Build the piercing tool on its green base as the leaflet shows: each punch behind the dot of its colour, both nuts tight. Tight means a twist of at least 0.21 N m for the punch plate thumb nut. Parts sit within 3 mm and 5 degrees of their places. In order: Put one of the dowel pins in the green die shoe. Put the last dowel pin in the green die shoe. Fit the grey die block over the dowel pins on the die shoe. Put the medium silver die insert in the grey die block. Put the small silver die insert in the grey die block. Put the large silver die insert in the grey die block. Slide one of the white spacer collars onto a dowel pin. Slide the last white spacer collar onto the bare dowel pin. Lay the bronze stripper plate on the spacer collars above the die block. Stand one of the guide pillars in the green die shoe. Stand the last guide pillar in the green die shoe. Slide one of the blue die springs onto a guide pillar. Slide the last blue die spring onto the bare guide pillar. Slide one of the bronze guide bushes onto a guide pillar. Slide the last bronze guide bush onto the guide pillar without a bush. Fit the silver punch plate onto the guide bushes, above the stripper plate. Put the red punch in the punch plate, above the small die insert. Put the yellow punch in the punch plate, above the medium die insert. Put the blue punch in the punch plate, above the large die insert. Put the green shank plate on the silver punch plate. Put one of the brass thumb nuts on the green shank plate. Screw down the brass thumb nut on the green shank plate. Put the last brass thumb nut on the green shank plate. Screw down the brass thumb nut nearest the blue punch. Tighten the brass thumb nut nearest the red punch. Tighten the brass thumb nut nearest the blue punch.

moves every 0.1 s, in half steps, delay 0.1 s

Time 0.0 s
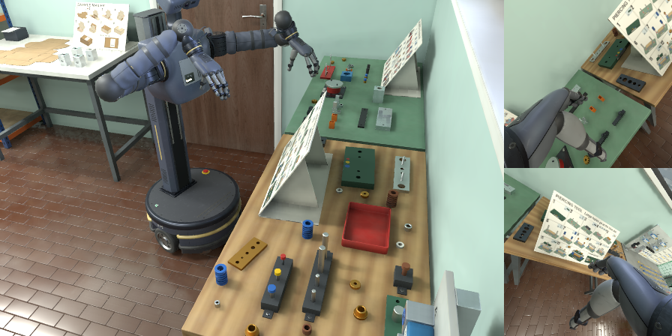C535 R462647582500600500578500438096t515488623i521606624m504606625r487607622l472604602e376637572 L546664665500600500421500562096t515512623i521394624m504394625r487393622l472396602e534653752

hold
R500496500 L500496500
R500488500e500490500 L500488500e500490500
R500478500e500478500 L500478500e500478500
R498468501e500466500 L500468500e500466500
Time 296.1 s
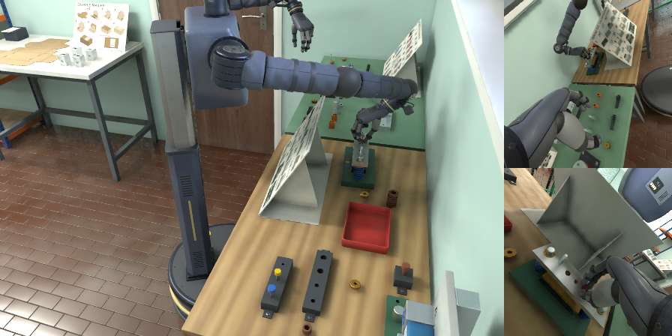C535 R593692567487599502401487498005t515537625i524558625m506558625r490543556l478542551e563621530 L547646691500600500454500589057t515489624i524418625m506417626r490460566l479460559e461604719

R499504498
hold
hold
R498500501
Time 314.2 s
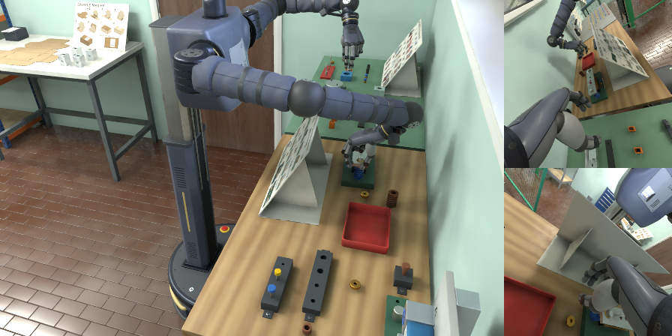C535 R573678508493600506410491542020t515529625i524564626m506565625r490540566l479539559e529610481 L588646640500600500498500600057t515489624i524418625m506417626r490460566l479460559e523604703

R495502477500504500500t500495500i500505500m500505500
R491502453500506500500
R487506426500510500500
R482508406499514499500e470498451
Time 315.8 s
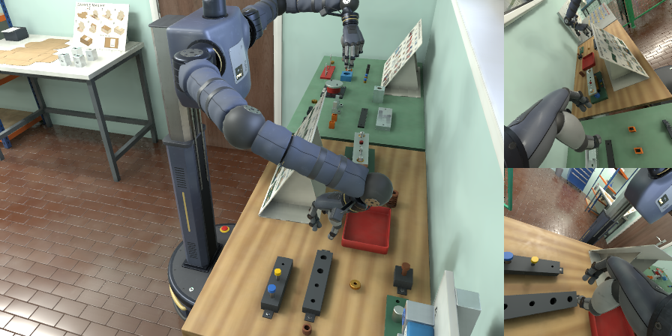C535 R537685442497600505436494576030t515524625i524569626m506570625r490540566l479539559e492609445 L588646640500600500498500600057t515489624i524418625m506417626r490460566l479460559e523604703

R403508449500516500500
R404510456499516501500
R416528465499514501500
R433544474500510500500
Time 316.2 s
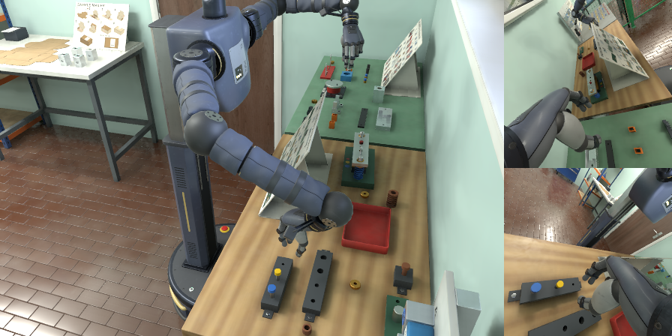C535 R516687431498600504445495584030t515524625i524569626m506570625r490540566l479539559e472608438 L588646640500600500498500600057t515489624i524418625m506417626r490460566l479460559e523604703

R462546484500506500500
R486540494
R499524501
R501508501e511498500
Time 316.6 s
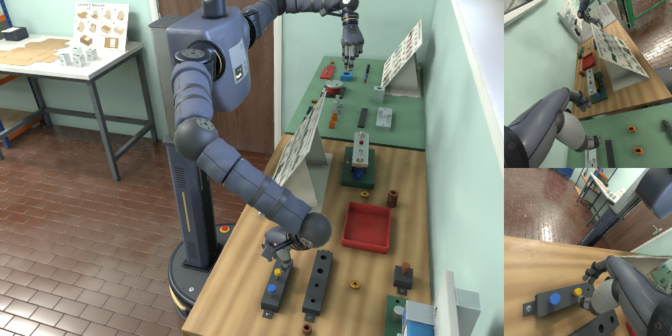C535 R509697428498600505448495586030t515524625i524569626m506570625r490540566l479539559e466611438 L588646640500600500498500600057t515489624i524418625m506417626r490460566l479460559e523604703

hold
hold
hold
hold
R500516500
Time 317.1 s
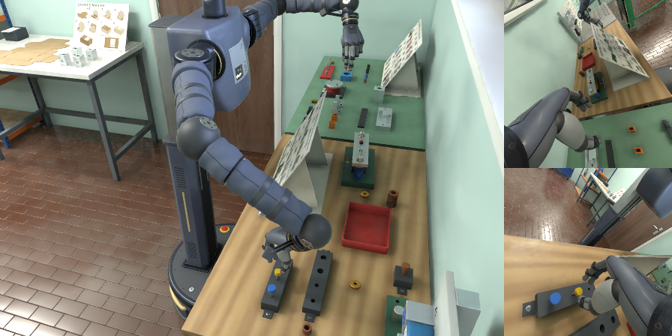C535 R509697428498600505448495586030t515524625i524569626m506570625r490540566l479539559e467611438 L588646640500600500498500600057t515489624i524418625m506417626r490460566l479460559e523604703

R500530500
R499532501
R500526500
R500516500
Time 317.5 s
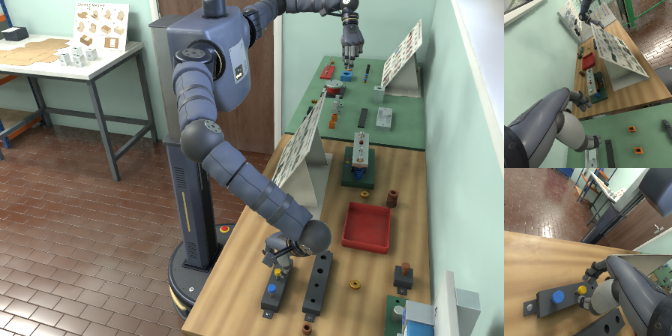C535 R509702428498600505448495586030t515524625i524569626m506570625r490540566l479539559e469613438 L588646640500600500498500600057t515489624i524418625m506417626r490460566l479460559e523604703

hold
hold
Rt500506500i500495500m500496500
R500500500t500507500m500495500
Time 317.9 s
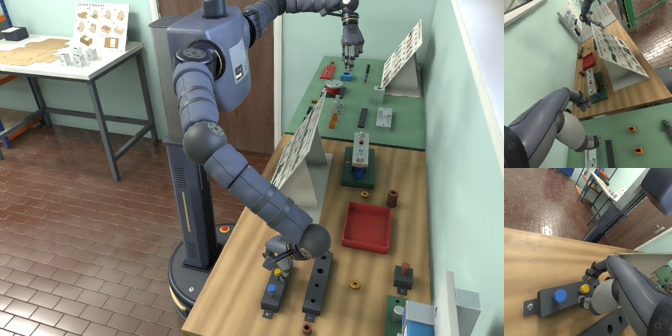C535 R509704428498600505448495585030t515524625i524569626m506569625r490540566l479539559e470614439 L588646640500600500498500600057t515489624i524418625m506417626r490460566l479460559e523604703

Rt500507500i500494500m500495500
Rt500506500i500494500m500495500
Rt500505500i500494500m500495500
Rt500505500i500494500m500495500
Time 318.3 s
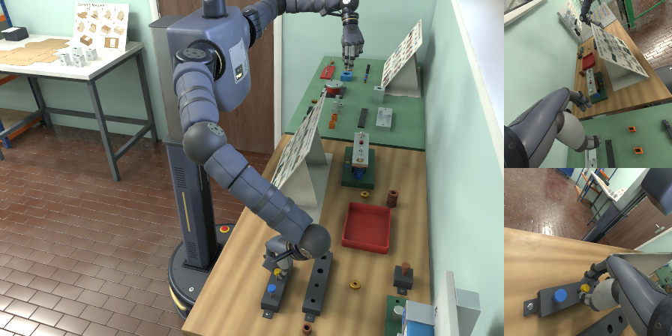C535 R509704428498600504448495586015t515533625i524561626m506563625r490540566l479539559e470614439 L588646640500600500498500600057t515489624i524418625m506417626r490460566l479460559e523604703

Rt500501500m500495500
Ri500499499m500497500
Rt501507498i499497499m500499499
Rt501513496i499496498m500498498r500501498l500500498
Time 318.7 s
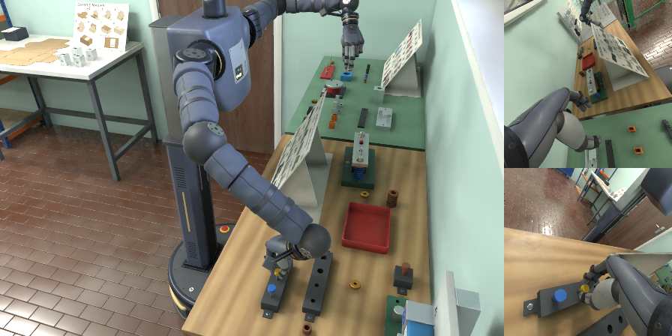C535 R509704428498600504448495585012t515532625i524559626m506559626r490540566l479539559e470614439 L588646640500600500498500600057t515489624i524418625m506417626r490460566l479460559e523604703

Rt502515495i499494498m500497497r500500497
Rt501512496i499493498m500495498l501500497
Rr500500497
Rr500500497l501500498
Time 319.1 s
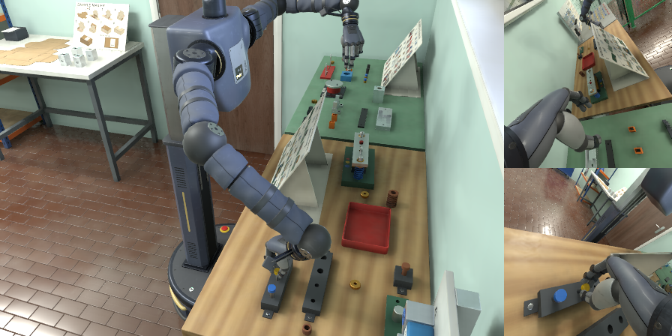C535 R509704428498600504448495586009t515536624i524559626m507560625r490540563l479539557e470614439 L588646640500600500498500600057t515489624i524418625m506417626r490460566l479460559e523604703

Rl500500498
R500498500r500500497l500500498
R500486500
R500470500r500501497l500501498
R499458501
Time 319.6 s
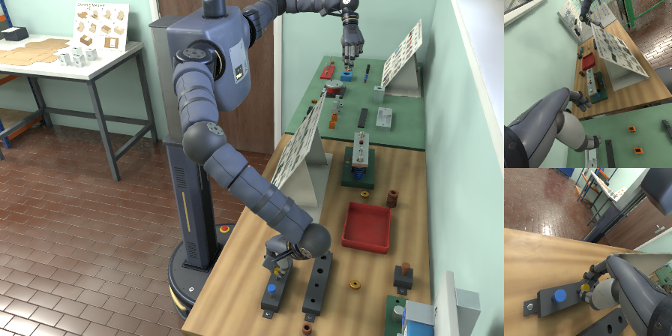C535 R509703428498600504448495585009t515535624i524559626m507560625r491540559l479540554e470614438 L588646640500600500498500600057t515489624i524418625m506417626r490460566l479460559e523604703

R500452503
R500460500r499501499l500501499
R500472500
R500486500
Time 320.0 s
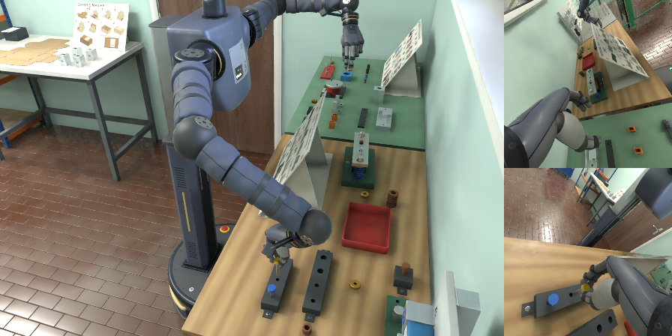C535 R509694429498600504448495586009t515535624i524559626m507560625r490541557l479541552e465610437 L588646640500600500498500600057t515489624i524418625m506417626r490460566l479460559e523604703

Rt502511497r500501499l500501499
hold
R500500500
hold
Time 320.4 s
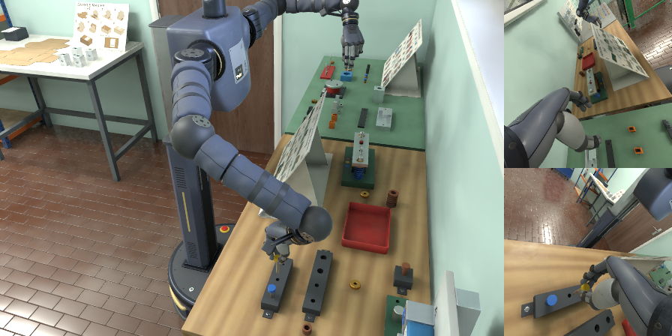C535 R509692429498600504448495586009t515535624i524559626m507560625r490542556l478542551e465610437 L588646640500600500498500600057t515489624i524418625m506417626r490460566l479460559e523604703

B500500508
B500500522
R501500501 L500500503 B500500538
R503498503499500501500 L500500506 B500500551
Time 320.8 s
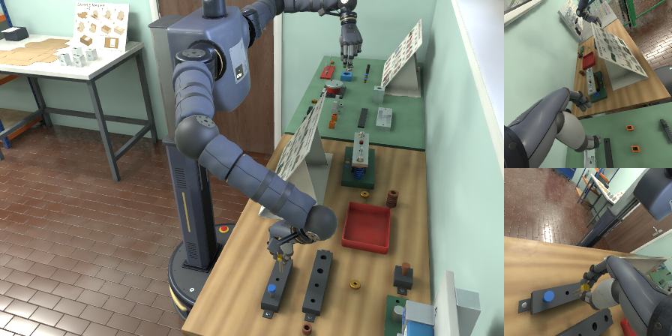C535 R513692430498600505446495584009t515535625i524559626m507560625r490542556l478542551e469610438 L586646643500600500496500600057t515489624i524418625m506417626r490460566l479460559e519604704

B500500561
R502498503 L498500504 B500500567
B500500570
B500500569
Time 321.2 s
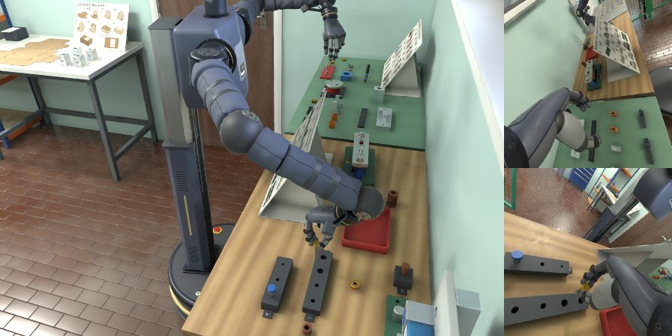C535 R539692443497600503432495573009t515535625i524559626m507560625r490542556l478542551e494610442 L572646666500600500478500598057t515489624i524418625m506417626r490460566l479460559e495604713

B500500564
B500500556
B500500545
L501500497 B500500532
